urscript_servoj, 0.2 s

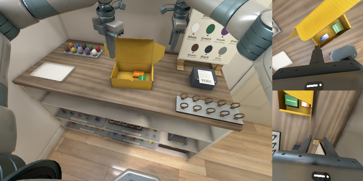R joints 100 4 -90 46 91 -89 -56, 812 -34 181, 17 2 -99, 98 14 17, 53. L joints 105 43 -91 99 99 -97 36, 624 254 196, 5 4 -100, -35 -94 -5, 0. Torso joints 584. Base. Head 13 48. Camera 133 19 527, 65 15 -75, 22 -97 0
servoj([1.7417, 0.0776, -1.5677, 0.8022, 1.5853, -1.5539, -0.9817]) # right
rq_move(149) # right
servoj([1.8376, 0.7424, -1.5912, 1.7243, 1.7217, -1.6982, 0.6256]) # left
rq_move(255) # left
set_torso([0.584])
set_base([0.000, 0.000, 0.0000])
set_head([0.2268, 0.8395])

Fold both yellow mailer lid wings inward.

servoj([1.7414, 0.0772, -1.5678, 0.8010, 1.5851, -1.5538, -0.9823]) # right
servoj([1.8217, 0.8314, -1.5817, 1.7397, 1.6787, -1.7008, 0.3312]) # left
rq_move(225) # left
set_base([0.000, 0.000, -0.0002])
